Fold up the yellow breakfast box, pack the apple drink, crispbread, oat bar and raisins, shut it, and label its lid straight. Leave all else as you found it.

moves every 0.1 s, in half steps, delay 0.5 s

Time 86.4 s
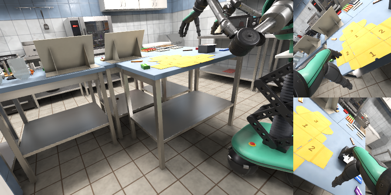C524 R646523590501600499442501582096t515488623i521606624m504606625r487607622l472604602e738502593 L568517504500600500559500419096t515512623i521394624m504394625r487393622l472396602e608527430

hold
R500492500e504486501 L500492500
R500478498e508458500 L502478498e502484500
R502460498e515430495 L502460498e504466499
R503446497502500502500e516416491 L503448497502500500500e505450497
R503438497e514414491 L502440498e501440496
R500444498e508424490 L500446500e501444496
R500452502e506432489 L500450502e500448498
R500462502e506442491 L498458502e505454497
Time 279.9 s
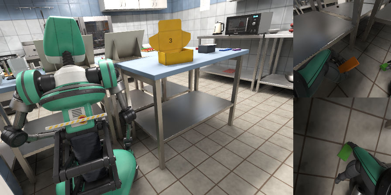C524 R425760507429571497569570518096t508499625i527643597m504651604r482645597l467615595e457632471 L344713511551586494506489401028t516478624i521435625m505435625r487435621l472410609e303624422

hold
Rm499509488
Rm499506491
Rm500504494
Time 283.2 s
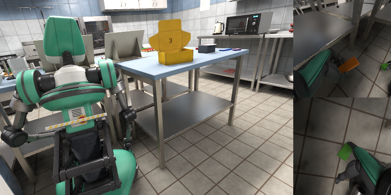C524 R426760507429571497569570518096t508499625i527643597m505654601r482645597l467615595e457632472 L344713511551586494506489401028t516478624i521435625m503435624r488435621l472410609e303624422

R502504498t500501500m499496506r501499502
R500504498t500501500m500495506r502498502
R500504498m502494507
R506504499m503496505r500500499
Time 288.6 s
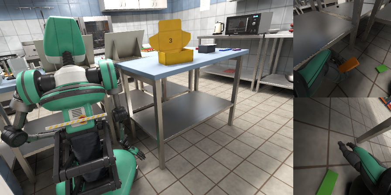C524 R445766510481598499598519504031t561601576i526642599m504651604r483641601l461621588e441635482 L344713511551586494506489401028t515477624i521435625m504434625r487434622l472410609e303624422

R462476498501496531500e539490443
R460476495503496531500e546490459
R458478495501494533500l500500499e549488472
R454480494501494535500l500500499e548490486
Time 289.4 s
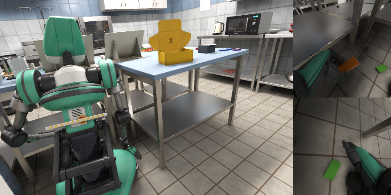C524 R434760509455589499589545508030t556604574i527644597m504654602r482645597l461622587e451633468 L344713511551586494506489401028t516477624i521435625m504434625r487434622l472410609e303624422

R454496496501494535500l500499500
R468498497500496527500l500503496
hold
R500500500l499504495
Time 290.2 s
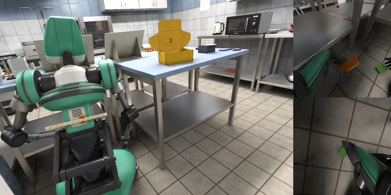C524 R417756507423564496563576513030t556604574i527644597m504654602r482645597l461620589e461631473 L344713511551586494506489401028t515477624i521435625m504434625r487434622l472410609e303624422

R505508505
R503510503
R502512500
R500510500m501497502
R500508500
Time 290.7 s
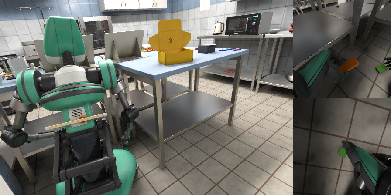C524 R417756507423564496563576513030t556604574i527644597m504654602r482645597l461620588e461632473 L344713511551586494506489401028t515477624i521435625m503434625r487434622l472410609e303624422

R500506498m501500500
R502502498m501501498
R503500497501500506500m501503496
R503500497
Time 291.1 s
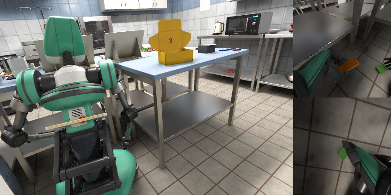C524 R417758508424564496563576514030t556604574i527644597m504653603r482645597l461620588e459632476 L344713511551586494506489401028t515477624i521435625m503434625r487434622l472410609e303624422

R505500497m501507494
R507500497m501507493
R509502496m501509491
R507504495m501508491
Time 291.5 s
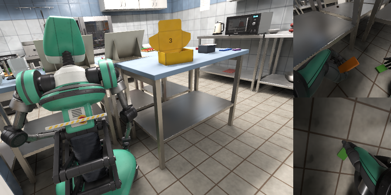C524 R419759508426567496566574513027t556604574i527644597m504649606r482645597l461620588e458632476 L344713511551586494506489401028t515477624i521435625m503434625r487434622l472410609e303624422

R503504495m500506493
R502496502
R506498499m500501498
R506500499m499498502
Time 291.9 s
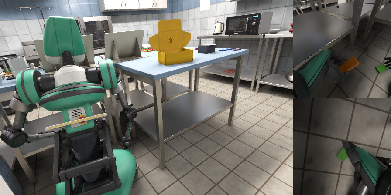C524 R420759509426567498566574513027t556604574i527644597m504649608r482645597l461620588e458632476 L344713511551586494507489401028t515477624i521435625m503434625r487434622l472410609e303624422

R508504500m499497504
R508504500
R508504502
R508506502
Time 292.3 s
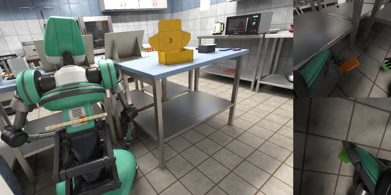C524 R422760508424565496564576514031t556604574i527644597m505657598r482645597l460620588e459632478 L344713511551586494506489401028t515477624i521435625m503434625r487434622l472410609e303624422

R508508500
R508506500
R510500500
R514496501
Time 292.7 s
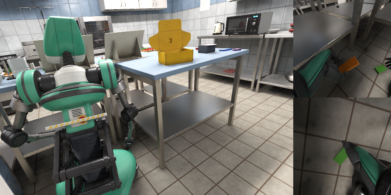C524 R423761508423564496563576514030t556604574i527644597m504654602r482645597l460621588e459632480 L344713511551586494506489401028t515477624i521435625m503434625r487434622l472410609e303624422

R516496500
R514494501
R514494501
R514492501498500498500e520494500
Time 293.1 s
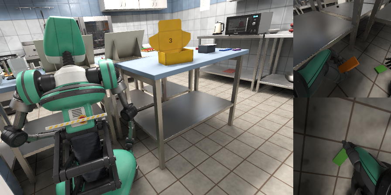C524 R425762508423564496563576514030t556604574i527644597m504654602r482645597l460621588e458633481 L344713511551586494506489401028t515477624i521435625m503434625r487434622l472410609e303624422

R513484499498500491500e534488495
R507474497497502485500e541484482
R508468500500502482500e534486467
R512470503499502475500e518492457
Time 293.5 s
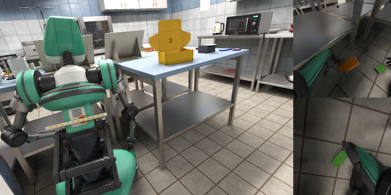C524 R428761508423564496563576514030t556604574i527644597m504654602r482645597l460621588e461632481 L344713511551586494506489401028t515477624i521435625m503434625r487434622l472410609e303624422

R516476503499504467500e501498457
R516482503498504463500e486504468
R516490503498504463500
R514498503498504463500
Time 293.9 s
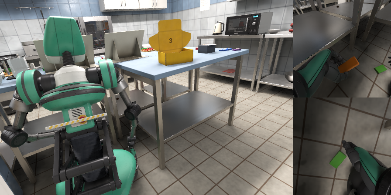C524 R430758508428569496568572512030t556604574i527644597m504654602r482645597l460621588e468629477 L344713511551586494507489401028t515477624i521435625m503434625r487434622l472410609e303624422

R514502501498504463500
R514504501498504463500
R515506499498504465500
R508504502500504473500
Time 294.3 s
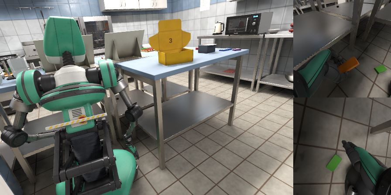C524 R434754509445583496583555510030t556604574i527644597m504654602r482645597l460621588e466629471 L344713511551586494506489401028t515477624i521435625m503434625r487434622l472410609e303624422

R504502499
hold
hold
Lt499490499m501504499
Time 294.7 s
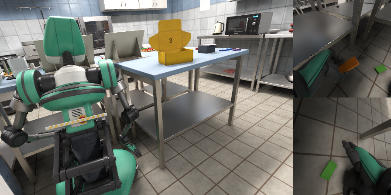C524 R438755509468595495594533507030t556604574i527644597m504654602r482645597l460621588e458632472 L344713511551586494506489401028t515477624i521435625m503434625r487434622l472410609e303624422

R494500501499498504500
R480502498500498516500
R466502497502496529500 Lt501489497
R458502495502496537500
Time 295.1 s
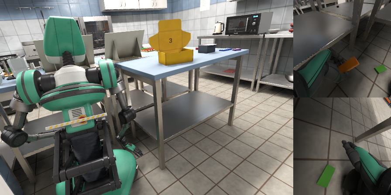C524 R439755509476597496597524506030t556604574i527644597m504654602r482645597l460621588e456633473 L344713511551586494506489401028t515477624i521435625m503434625r487434622l472410609e303624422

R456502496502496539500
R458504495502496537500
R456504496502496537500
R454504496502496537500
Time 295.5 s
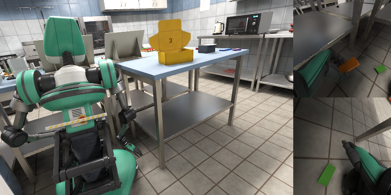C524 R436756509469595496595531506030t556604574i527644597m504654602r482645597l460621588e457632471 L344713511551586494506489401028t514478625i521435625m504435625r487434622l472410609e303624422

R456504496502496537500
R456504494502496537500e511500533
R462504496501496533500
R480502500502498519500
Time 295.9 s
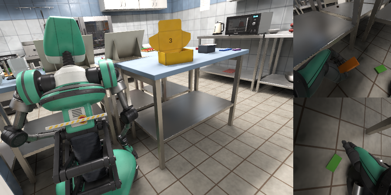C524 R426756508446584496584554510030t556604574i527644597m504654602r482645597l460621588e460631471 L344713511551586494506489401028t515478624i521435625m504435625r487434622l472410609e303624422

hold
hold
hold
R498504500
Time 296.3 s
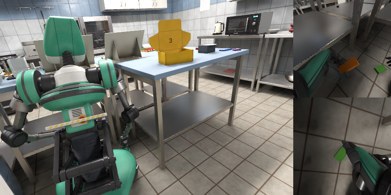C524 R416756507427568496567573513030t556604574i527644597m504654602r482645597l460621588e462631476 L344713511551586494507489401028t515478624i521435625m504435625r487434622l472410609e303624422

R498508500
R498508502
R500508502 Lt502489498i499507498m500503498
R500508500m500499501
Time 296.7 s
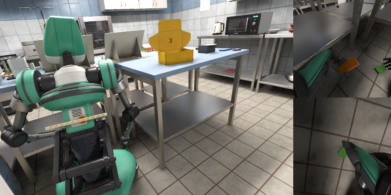C524 R415756507423564496563577513030t556604574i527644597m504654602r482645597l460621588e462631477 L344713511551586494506489401028t515478624i521435625m504435625r487434622l472410609e303624422

R500508498
R502506498m501500500
R502504498499500504500m501501498
R505502497m501501498
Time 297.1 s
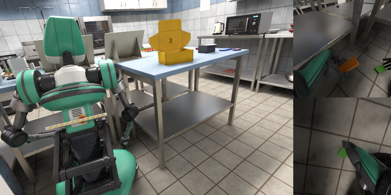C524 R415758507423564496563576513030t556604574i527644597m504654602r482645597l460621588e460632478 L344713511551586494506489401028t515478624i521435625m504435625r487434622l472410609e303624422

R503500497m501503496
R503500495
R503498495m501506493
R505498495498498510500m500508492
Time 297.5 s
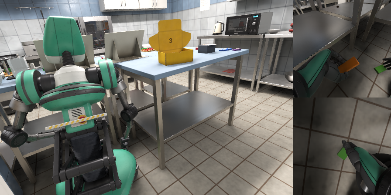C524 R416759508425566496565575513028t556604574i527644597m504650606r482645597l460621588e459632479 L344713511551586494506489401028t516478624i521435625m504435624r487435621l472410609e303624422

R507498495499498514500m500510490
R507500497499500514500
R505500495499498514500m499509491
R498494500499498514500
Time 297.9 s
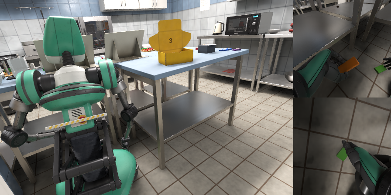C524 R417759508425567496566574513026t556604574i527644597m505646609r482645597l460621588e459632479 L344713511551586494507489401028t516478624i521435625m504435624r487435621l472410609e303624422

R506492499500500510500m500499502
R506496499500500508500m500497504
R506498499499500506500
R506500501499500506500
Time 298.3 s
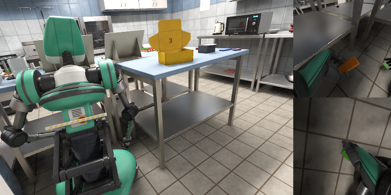C524 R419760508422563495562577513031t556604574i527644597m505656599r482645597l460621588e460632483 L344714511551586494506489401028t516478624i521435625m504435624r487435621l472410609e303624422

R506502501499500506500m500499501
R504504499
R502506498
hold
